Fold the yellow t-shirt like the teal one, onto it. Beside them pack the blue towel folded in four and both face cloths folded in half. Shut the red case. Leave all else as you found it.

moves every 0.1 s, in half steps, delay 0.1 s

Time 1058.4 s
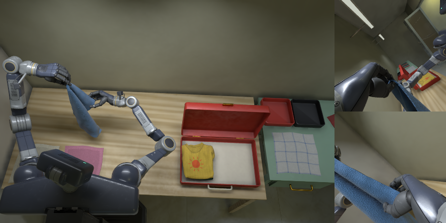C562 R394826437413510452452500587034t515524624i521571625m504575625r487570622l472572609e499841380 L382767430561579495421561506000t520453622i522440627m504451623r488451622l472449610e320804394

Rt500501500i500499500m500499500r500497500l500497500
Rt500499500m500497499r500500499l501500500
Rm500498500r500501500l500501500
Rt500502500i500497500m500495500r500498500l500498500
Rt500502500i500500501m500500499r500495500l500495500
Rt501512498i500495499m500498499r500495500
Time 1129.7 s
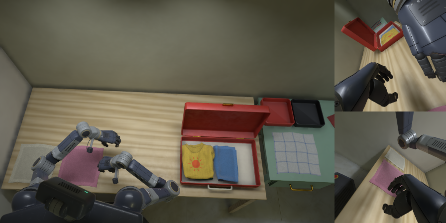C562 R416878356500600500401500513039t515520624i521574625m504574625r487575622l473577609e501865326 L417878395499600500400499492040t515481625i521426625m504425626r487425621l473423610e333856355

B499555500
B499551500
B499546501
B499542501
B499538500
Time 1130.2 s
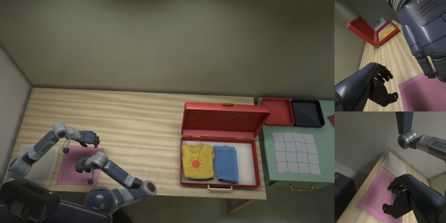C562 R386878355500600500401500513039t515520624i521574625m504574625r487575622l473577609e472865325 L387878394500600500400500492040t515481625i521426625m504425626r487425621l473423610e304856354

B499533500
B500527500
B500522500
B500518500
B500512500
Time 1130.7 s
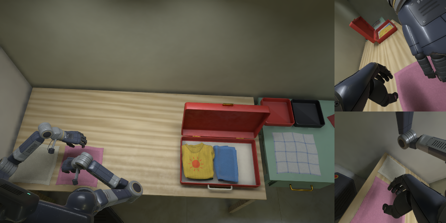C562 R369878355500600500401500513039t515520624i521574625m504574625r487575622l473577609e455865325 L370878393500600500400500492040t515481625i521426625m504425626r487425621l473423610e287856353

B500506500
hold
hold
hold
hold
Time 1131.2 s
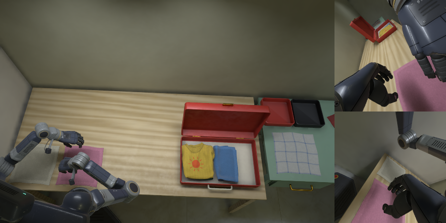C562 R366878355500600500401500513039t515520624i521574625m504574625r487575622l473577609e452865325 L367878393499600500400499492040t515481625i521426625m504425626r487425621l473423610e284856353

hold
R498518496 L499516498
R501538497 L502536499
R503554497 L506554499500502500500
R503562497 L506564499
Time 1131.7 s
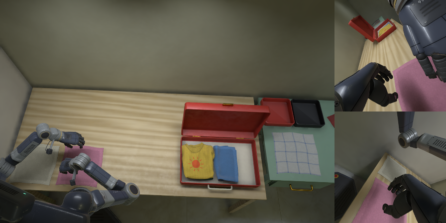C562 R366882355500600500401500513039t515520624i521574625m504574625r487575622l473577609e452866321 L367882393499600500400499492040t515481625i521426625m504425626r487425621l473423610e284857352

R503562497 L504564500502502499500
R501558497 L504558500502504499500
R500552496 L504552500
R500546496 L502546499499502498500
R501540497 L502540499
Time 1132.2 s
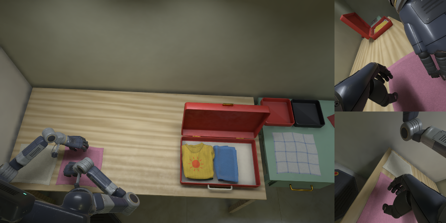C562 R367898354500600500401500513039t515520624i521574625m504574625r487575622l473577609e452869310 L369898394500600500400500495040t515481625i521426625m504425626r487425621l473423610e286863347

R499534498 L501534497
R499530498 L501528497e500502496
R499526498 L499526498e499502498
R499520498 L500520500
R499516498 L501514497
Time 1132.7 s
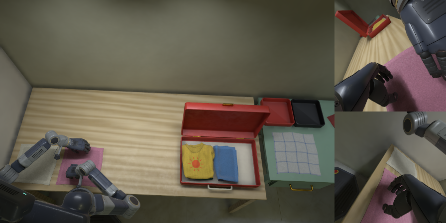C562 R367908354500600500401500513039t515520624i521574625m504574625r487575622l473577609e453869306 L369908394500600500400500495040t515481625i521426625m504425626r487425621l473423610e287865345

R499510498 L499508498
R499504498 L499506498
hold
hold
hold
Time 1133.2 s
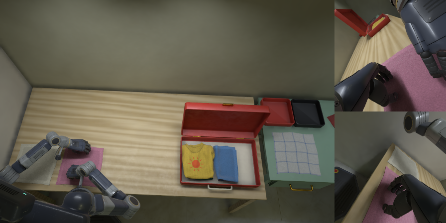C562 R367910354500600500401500513039t515520624i521574625m504574625r487575622l473577609e453869306 L370910394500600499400500495040t515481625i521426625m504425626r487425621l473423610e287866344

hold
R499500498
R499502498 L499502498
R499504498 L499506498
L499506498
R499502498 L499506498
R499504498 L499508498
R499506498 L499508498
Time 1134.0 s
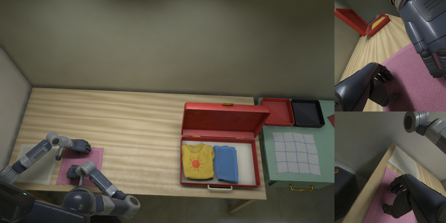C562 R367911354500600500401500513039t515520624i521574625m504574625r487575622l473577609e453869306 L370912394500600500400500495040t515481625i521426625m504425625r487425621l473423610e287866344

R500506500 L499510498
hold
L497508497
Rt501500500 Lt500499499
hold
Rt501499500
R501504497 Li499499500
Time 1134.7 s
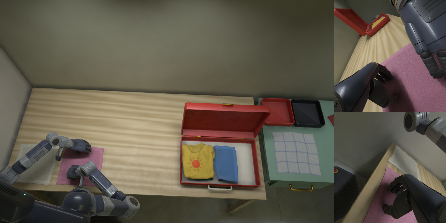C562 R367912354500600500401500513040t515519624i521574625m504574625r487575622l473577609e453869306 L370912394501600500400501495040t515481624i521426625m504426625r487425621l473423610e287866343

Lt501499500
hold
Rt501500500r500497500l500497500 Lt500497500i500502500m500502500r500502500l500502500
Rt501506499i500497500m500499500r500494500l500494500 Lt501495500m500501500r500505500l500505500
Rt501513498i500494499m500497499 L499508498t501487498i500506499m500503499
Rt502517497i500492499m500496499 Lt502480496i500511498m500506499r500504500l500504500
R500504500t502516496i500491498m500495499r500498500l500498500 Lt502480495i500512498m500507499r500503500
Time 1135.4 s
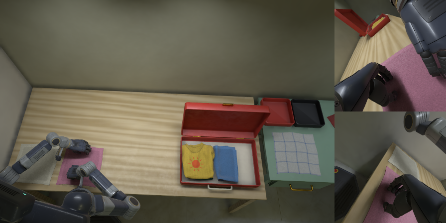C562 R367912354500600500401500513033t515524623i521572625m504573625r487570622l472572609e453869306 L370912394501600500400501495034t515476623i521428625m504427625r487430621l473427610e287866343

Rt501511497i500492499m500495500r500497500l500497500 Lt501486496i500510498m500506499r500504500l500504500
Rt500503500i500496500r500496500l500496500 Lt500497500i500505500m500504500r500505500l500505500
Rt499496502i500499501r500496500l500496500 L497506497t499505503i500501501r500505500l500505500
R501504497t499494503m500499501r500496500l500496500 L497508497t499507503i500499501m500501501r500504500l500504500
Rt499494502i500501501l500497500 Lt499507502m500501501r500503500l500504499
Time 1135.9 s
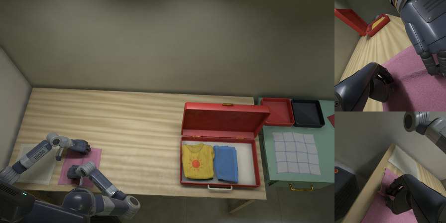C562 R367912354500600500401500513012t516538621i521563624m504567624r487565622l472567609e453869306 L370912394501600500400501495008t517460620i521439624m504435623r487436621l472434610e288866343

Rm500499501r500498500l500498500 Lt499505502m500501501r500502500
Rt500496501i500502500m500500501r500501500l500501500 Lt499506502i500497501m500500501r500499500l500499500
Rt500493502i500504501m500502501r500504500l500504500 Lt499508502i500495501m500497501r500495500l500495500
Rt500492502i500505501r500506500l500506500 L497508497t499510502i500493501m500496501r500493500l500492500
R502504499t500493501i500505501m500503501 Lt499510502m500496501r500494500
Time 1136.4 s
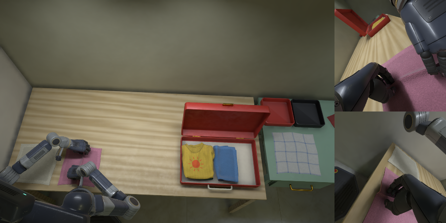C562 R367912354500600500401500513019t515531624i521564625m504566625r487565622l472567609e453869306 L370912394501600500400501495015t516466623i521437624m504435624r487436621l472434609e287866343

Rt500493501i501505501 Lt499510502i501494502m500496502
Rt500493501i501505501m500503501 L497508499t500510502i501495502m500496502
R499504498m500503501 Lt500510501i501495501
Rt500499500i500501500m500501500r500497500l500497500 L497508497t500503501i500498501m500499501r500504500l500504500
Rt500506499i500497500m500499500r500494500l500494500 Li500500501m499500500r500502500l500502500
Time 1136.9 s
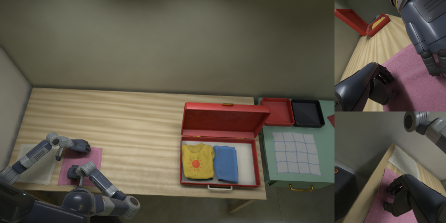C562 R367912354500600500401500513028t515525624i521568625m504568625r487568622l472570609e453869306 L370912394501600500400501495027t515474624i521432625m504433625r487431621l472429609e288866344

R502504499t501511498i500495499m500498500 Lt500497500i500502500m500501500r500506500l500506500
Rt501514497i500493499m500497500 Lt501491498i500505498m500503499r500505500l500505500
Rt501512497i499493498m500496499r500498500 Lt501486497i500508498m500505499r500505500
Rt501510497i499494498m500496499l500498500 Lt501484496i499508498m500505499l500502500
Rt500505499i500496499r500498500l500497500 L498506496t501488496i499506498
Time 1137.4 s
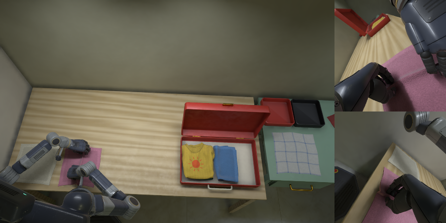C562 R367912354500600500401500513007t516540621i521561624m504564624r487562622l472564609e453869306 L370912394501600500400501495012t516464622i521438624m504436624r487439622l472436609e287866343

Rt500500501i500499500 Lt500495498i500504499m500503500r500502500l500502500
R499504498t500497501i500500501m500500501r500498500 L497506497t500501500i500501500m500501500r500502500l500502500
Rt499496501r500498500l501498500 Lt500504502i500500501m500500501l500502500
Rt499495502i500501501r500498500 L497508497t499505502i500499501r500501500
R501506497 Lt499505502i500498501m500499501r500501500l500501500
Rt500496501i500502501r500499500l500499500 L497510499r500502500l500502500
Rm500500501r500498500 Lt499505502
Lm500499501
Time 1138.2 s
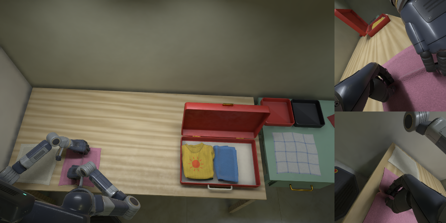C562 R367912354500600500401500513008t515537623i520559624m504561624r487558622l473560609e453869306 L370912394501600500400501495007t516463622i521441624m504439624r487443621l472441609e287866343

Rt500497501r500501500l500501500 L497508497r500499500l500499500
Rt500496502m500501501r500503499l500503500 Li500499501m500500501r500496500l500496500
R502504499t500501500i501500500m500500501r500500499l500499500 Lt500499500r500499500l501500500
Rt500507498i500497499m500498499r500498500 Lt500493499i500502500m500501500r500501500l500501500
R501506497t501509497i500495499m500497499r500497500l500497500 Lt501491497i500503499m500502499r500503500l500503500
Rt501509497 Lt501490497i500505499
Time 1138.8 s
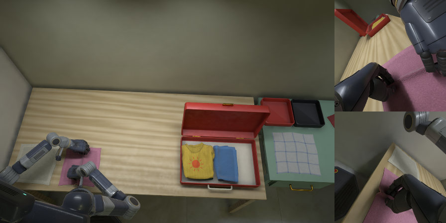C562 R367912354500600500401500513007t515538623i521559624m504561625r487558621l472559609e453869306 L370912394501600500400501495006t516462623i521441625m504440625r487442621l473440609e287866343

Rt502513495i500492498m500497499 Lt501490496i500506498m500503499r500502500
Rt502517493i500490497m500495499r500499500l500499500 Lt501487495i500508497m500504499l500501500
Rt503523490i499487495m500494498 Lt502479490i499512495m500506498
Rt503524489i499487495m500493498r500498500l500499500 Lt502477489i499513495m500506498
Rt503525488i499486494l500499500 Lt503476488
Rt504526487i499485494m501492497r500498500l500498500 L497508499i500514495m501506498
Rr500498500 Lt503476488r500501500l500501500
Li500515495m501507498
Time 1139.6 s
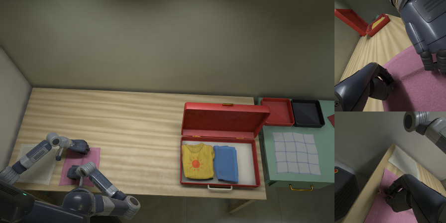C562 R367912354500600500401500513002t515541623i520557625m504558624r487555622l472555609e453869306 L370912394501600500400501495001t516458622i521442624m504442624r487445621l472443609e287866343

Ri500484494 Lt503475488l500501500
Li499515494r500501500l500501500
Rm500492497r500498499l500499500 Lt502474487i498515494m500508497l500501500
Rt503527487 Lr500501500l500501500
Rm500491497 Li499516494
Ri499484493 L497510499501500502500
hold
Ri498483493r501498500 Ll500501500
Rt503528486l500499500 Lt503473487
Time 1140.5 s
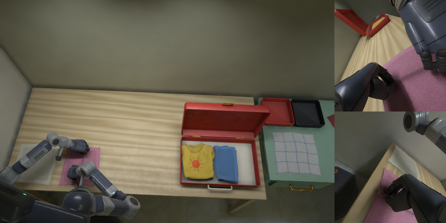C562 R367912354500600500401500513001t516541623i523556625m503557625r487554622l472554609e453869306 L370912394501600500400501495000t516458623i521443625m504443624r487447621l472445609e287866343

L497508497
R502500499 L497502497r500501500
R502490499 L498494496t503473486i499517493m500508497
R502478499 L499482498m500509497
R499468498 L499470498l500501500
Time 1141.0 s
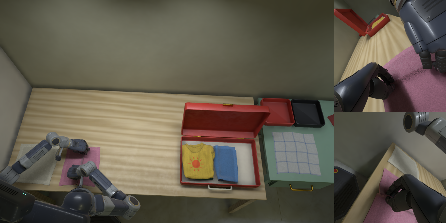C562 R367910354500600500401500513001t515541623i520556625m503557625r488553622l472553609e453869306 L370911394500600500400500495000t517458623i521442625m504444624r487448621l472445609e287866343

R498464496 L499462498501500502500i499518493r500501500
R500462496 L499460498t502473486
R501462497 L499460498
R502462499 L499460498m501507497
R502460499 L499460498l500501500
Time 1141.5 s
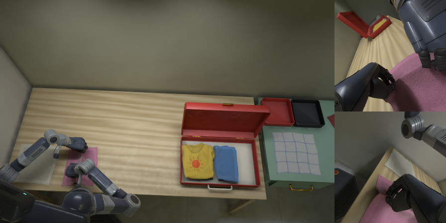C562 R367901354500600500401500513001t515541623i520556625m503557625r488553622l472553609e453869308 L369901394499600500400499495000t518457623i523442625m504446624r487449621l472446609e287864346

R501458497499498498500 L501458497t501472486
R501456497 L501454497
R501454497 L501452497r500501500
R501452497 L502452499i497519492e498476523
R502450499 L504452498
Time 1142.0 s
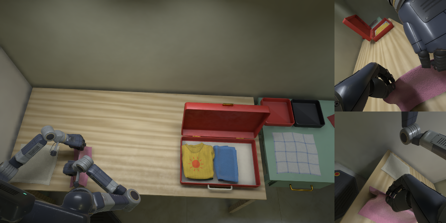C562 R368890354501600500401501512001t515541623i520556625m503557625r488552622l472553609e453868314 L370890394499600500400499495000t518457623i523442626m504446625r487449621l472447609e286861350

R502452499 L504452498
R503452497 L505452497
R510454498 L510452498
R517454499 L517452499
R526456499 L528454498
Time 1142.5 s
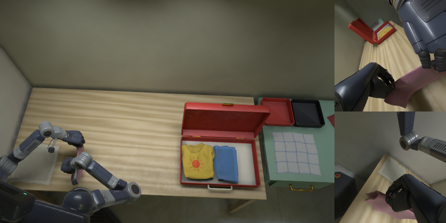C562 R370875354501600500401501512001t515541623i520556625m503557625r488553622l472553609e453864323 L372876394499600500400499495000t517457623i521441626m504446625r487449621l472447609e287855355

R535456499 L537456498
R544462499 L544462499
R547470498 L548470500
R549478497 L549478497
R549484497 L549484497
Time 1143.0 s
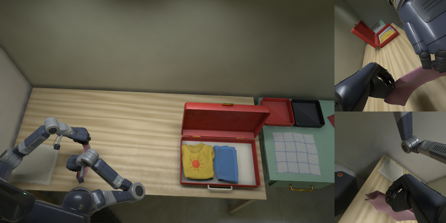C562 R381865354500600500401500512001t515541623i520556625m503557625r488553622l472553609e459860323 L384866394499600500400499495000t517457623i521441626m504446625r487449621l472447609e295847362

R552488498 L552488498e538474515
R555490499 L554490497
R554492497 L554494497
R551494496e522486461 L549494497
R540496497e526478466 L540496497
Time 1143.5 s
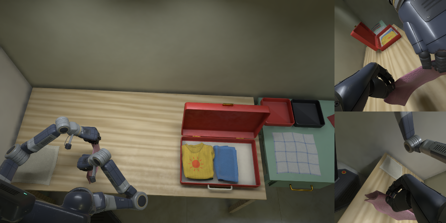C562 R396862354500600500401500512001t515541623i520556625m503557625r488553622l472553609e463859313 L399863394499600500400499495000t517457623i521441626m504446625r487449621l472447609e307841365

R528498498e519482476 L530498497
R513500499e510490489
hold
L497498499
hold
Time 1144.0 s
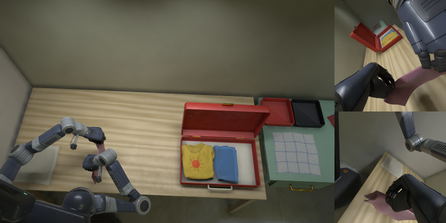C562 R402862354501600500401501512001t515541623i520556625m503557625r488553622l472553609e467855307 L404863394499600500400499495000t517457623i521441626m504446625r487449621l472447609e312839366

hold
hold
hold
hold
hold
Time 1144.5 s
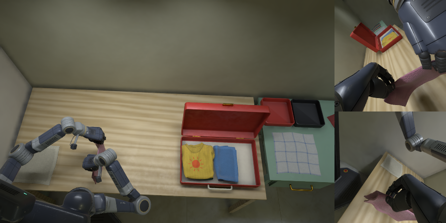C562 R402862354501600500401501512001t515541623i520556625m503557625r488553622l472553609e467855307 L404863394499600500400499495000t517457623i521441626m504446625r487449621l472447609e312839366

hold
hold
hold
hold
hold
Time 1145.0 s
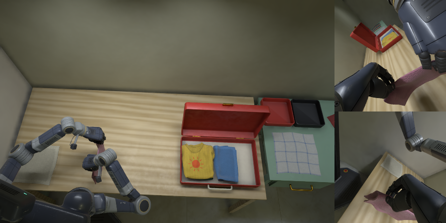C562 R402862354501600500401501512001t515541623i520556625m503557625r488553622l472553609e467855307 L404863394499600500400499495000t517457623i521441626m504446625r487449621l472447609e312839366

hold
hold
hold
hold
hold
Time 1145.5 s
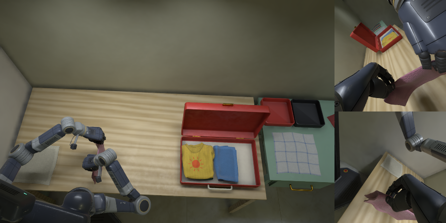C562 R402862354501600500401501512001t515541623i520556625m503557625r488553622l472553609e467855307 L404863394499600500400499495000t517457623i521441626m504446625r487449621l472447609e312839366

hold
hold
hold
hold
hold
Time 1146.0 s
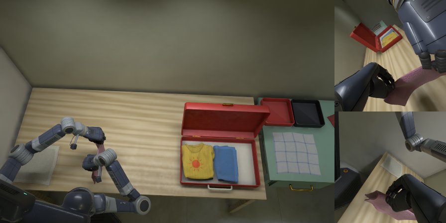C562 R402862354501600500401501512001t515541623i520556625m503557625r488553622l472553609e467855307 L404863394499600500400499495000t517457623i521441626m504446625r487449621l472447609e312839366

hold
hold
hold
hold
hold
hold
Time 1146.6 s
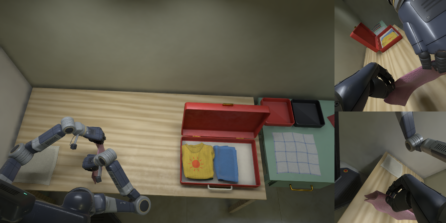C562 R402862354501600500401501512001t515541623i520556625m503557625r488553622l472553609e467855307 L404863394499600500400499495000t517457623i521441626m504446625r487449621l472447609e312839366

hold
hold
B500499500
B500497500
B500492500
B500488500
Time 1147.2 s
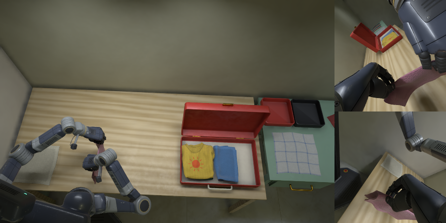C562 R402862354501600500401501512001t515541623i520556625m503557625r488553622l472553609e467855307 L404863394499600500400499495000t517457623i521441626m504446625r487449621l472447609e313839366

B500483500
B500479500
B500474500
B500471500
B500467500
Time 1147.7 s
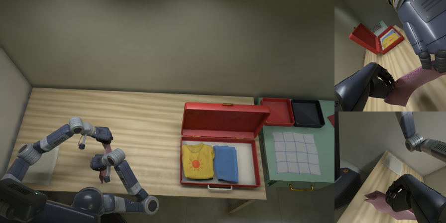C562 R413862354501600500401501512001t515541623i520556625m503557625r488553622l472553609e477855307 L416863394500600500400500495000t517457623i521441626m504446625r487449621l472447609e323839366

B501463500
B501459500
B500455500
B500452500
B500449500
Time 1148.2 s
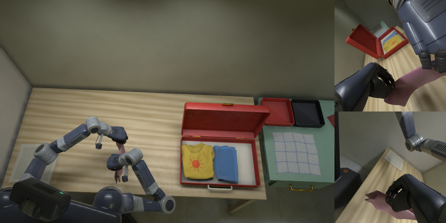C562 R436862355501600500401501512001t515541623i520556625m503557625r488553622l472553609e498855308 L438863395499600500400499495000t517457623i521441626m504446625r487449621l472447609e344839367

B500447499
B500444500
B501442500
B501439500
B501437500
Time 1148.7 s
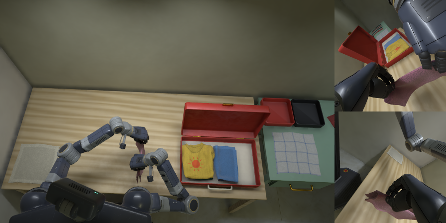C562 R466862356501600500401501512001t515541623i520556625m503557625r488553622l472553609e528855308 L469863395499600500400499495000t517457623i521441626m504446625r487449621l472447609e374839367

B500436500
B500435500
B500434500
B501433500
B501433499
